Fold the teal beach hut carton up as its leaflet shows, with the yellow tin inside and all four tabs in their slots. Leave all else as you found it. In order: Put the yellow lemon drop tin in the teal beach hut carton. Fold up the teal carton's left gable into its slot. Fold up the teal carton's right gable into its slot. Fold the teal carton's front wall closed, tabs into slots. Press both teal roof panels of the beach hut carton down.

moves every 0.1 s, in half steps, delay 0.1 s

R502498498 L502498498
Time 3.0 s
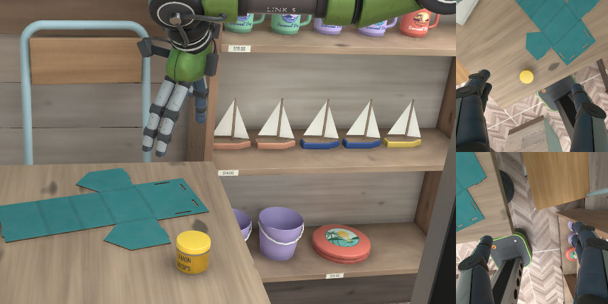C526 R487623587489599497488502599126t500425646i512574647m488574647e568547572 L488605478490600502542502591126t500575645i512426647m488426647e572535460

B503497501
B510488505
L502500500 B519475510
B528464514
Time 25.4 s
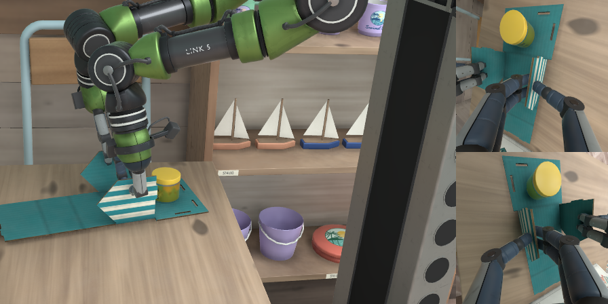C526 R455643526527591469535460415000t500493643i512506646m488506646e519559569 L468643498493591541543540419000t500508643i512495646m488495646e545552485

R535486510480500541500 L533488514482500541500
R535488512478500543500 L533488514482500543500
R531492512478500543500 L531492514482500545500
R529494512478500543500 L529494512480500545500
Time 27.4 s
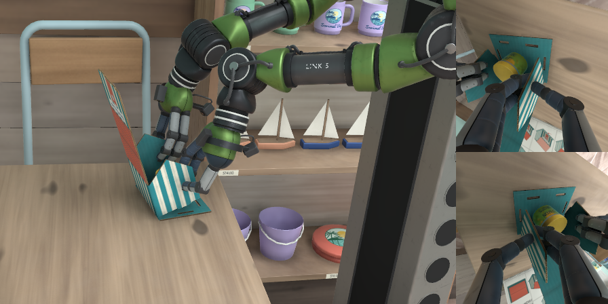C526 R479646537488585449553462424000t500495642i512508647m488508646e563560595 L492646510453585523526538411000t500506641i512494647m488494646e589563482

Lt500482492i500528482
Rt500519491i500472482
hold
R504508502 L504508500500502496500
R508512504 L508512502500504496500
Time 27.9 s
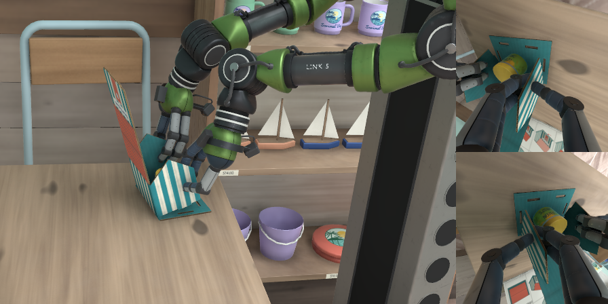C526 R479646537488585449552462424000t500495642i512508647m488508646e563560595 L492646510453585523526538411000t500506641i512494647m488494646e589563482

R510516505 L512516501
R512518505502498498500 L514518503502506498500i500529481m500526484
R512518505 L514518501
R510518505t500518492i500471481 L512518501
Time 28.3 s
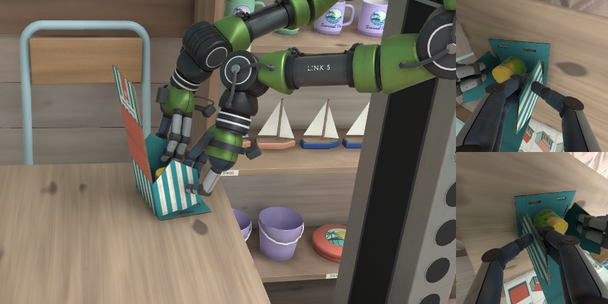C526 R480648538488585449553462424000t500495642i512508647m488508646e563560595 L493648510454585523524538411000t500506642i512494647m488494646e590563482

R510516503 L510516501
R508516504 L508514504500502496500
R508514504 L508514504
R506514504502498496500 L506514502
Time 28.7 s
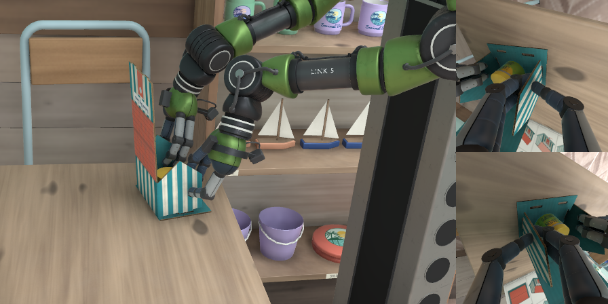C526 R481650539488585449553462424000t500495642i512507647m488508646e564560595 L495649510454585524523538410000t500506642i512494647m488494646e590563482

R506514502 L506514502
R506516502 L506516502t500482492i500529479
R506516502i500471480m500472483 L506516502
R506518502 L504518502
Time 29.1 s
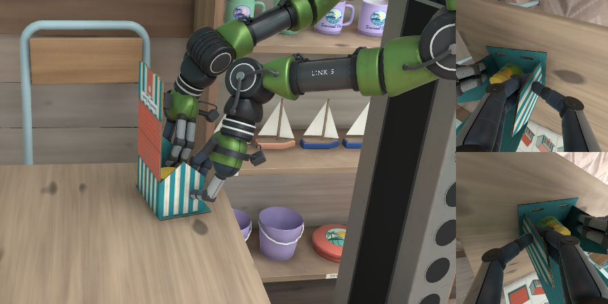C526 R482651539488585449554462425000t500495642i512508647m488508646e564560595 L495651511454585524523538410000t500506642i512494647m488494646e590563482

hold
R506518502 L504518502t500483493i500530479
Rt500524485i500477486m500477488 Lt500477486i500524486m500522488
hold
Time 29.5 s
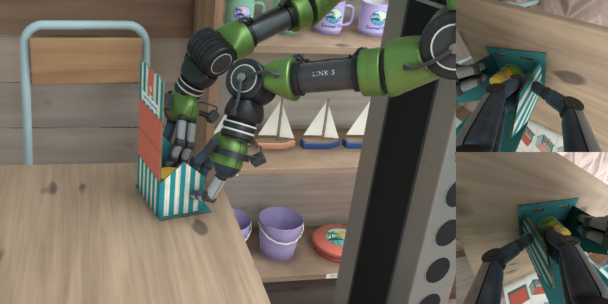C526 R482651539488585449554462425000t500495642i512508647m488508646e564560595 L495651511453585524523538410000t500506641i512494647m488494646e590563482

hold
hold
L504508502502498496500t500484492i500519490m500518491
L502500502502496496500t500494497i500507497m500506497
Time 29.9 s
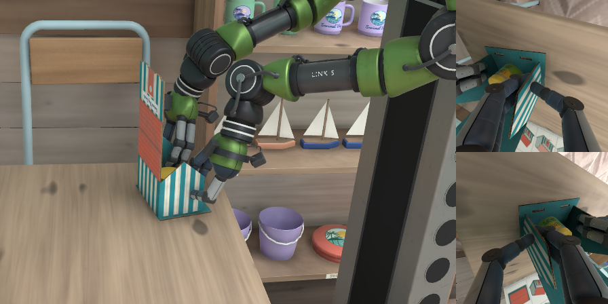C526 R482651539489585449554462425000t500497641i512509647m488509646e564560595 L495651510454585524523538410000t500505640i512493647m488493646e590563482

L504490502502494496500t500501500i500499500m500499500
L510480503502496494500t500502500i500498500m500499500
L525460511505498488500t500503500i500497500m500498500
L537440514509498481500t500503500i500496500m500497500
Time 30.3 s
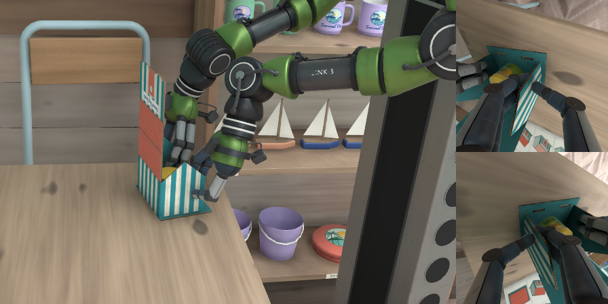C526 R482651539489585449554462425000t500497640i512509647m488509646e564560595 L497649511456586524527538412001t500508641i512490647m488490646e591563482

L543424518517498477500t500515503i500487500m500487500
L539412516523498479500t500516504i500488499m500488500
L519404511533496488500t500511503i500491499m500491500
L498400502542492498500t500504502
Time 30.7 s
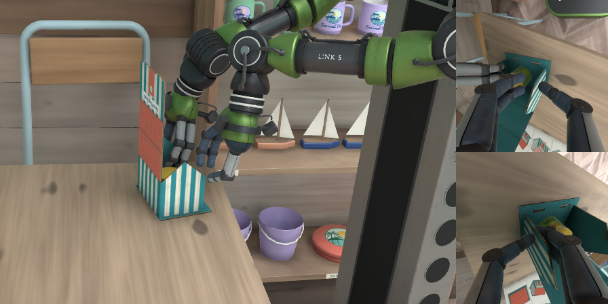C526 R482651539489585449554462425000t500497640i512509647m488509646e564560595 L503636514464588533533544416026t500522644i512479647m488479646e596563480

L482398499546490506500i500499500
L474396495549488509500
L468394494547488510500
L464392492543488510500
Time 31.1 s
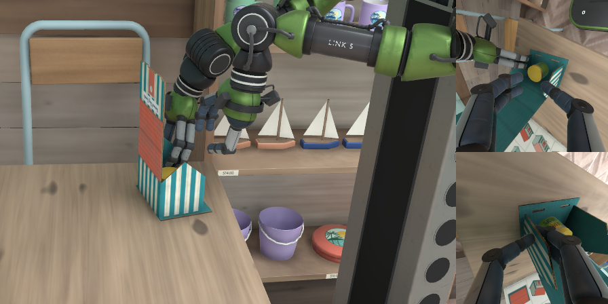C526 R482651539489585449554462425000t500497640i512509647m488509646e564560595 L499619514459575551535565433028t500523645i512478647m488478646e600562480

L457386490532492508500
L453380486522494507500
L445372485514498503500
L439372481
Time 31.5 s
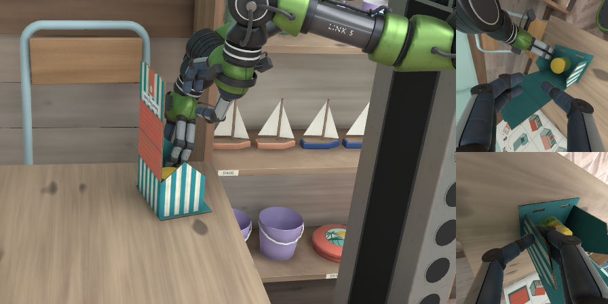C526 R482651539489585449554462425000t500497640i512509647m488509646e564560595 L492600512454565560535576445028t500523645i512478647m488478646e596563482

L423388484
L411414487
L408460495500500500500
L418500502
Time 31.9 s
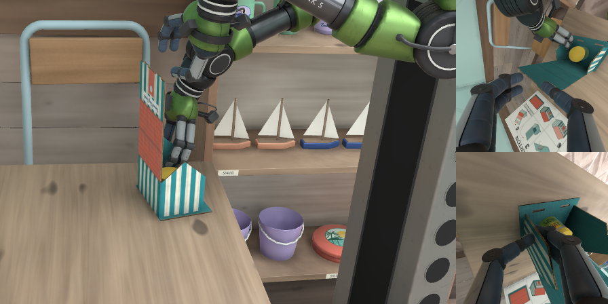C526 R482651539489585449554462425000t500497640i512509647m488509646e564560595 L479585510454564561535576446028t500523645i512478647m488478646e580563482

L443536513
L473552521
L509546528
L542532530
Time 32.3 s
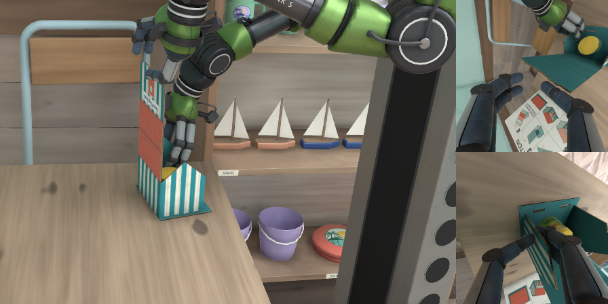C526 R482651539489585449554462425000t500497640i512509647m488509646e564560595 L472592513454565561535576446028t500523645i512478647m488478646e575562483

L568522534
L586520539
L596526543t500501500
L599534545
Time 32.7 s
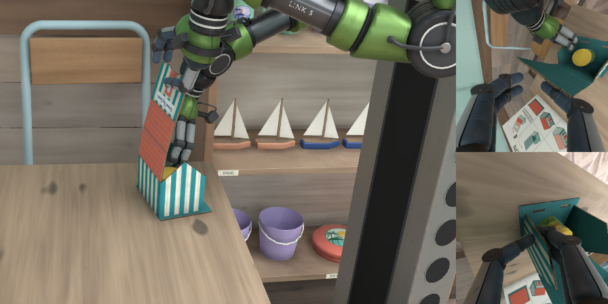C526 R482651539489585449554462425000t500497640i512509647m488509646e564560595 L483595519454565561535576446028t500523645i512478647m488478646e587563483

L598544543
L592552541
L586558537
L576566534
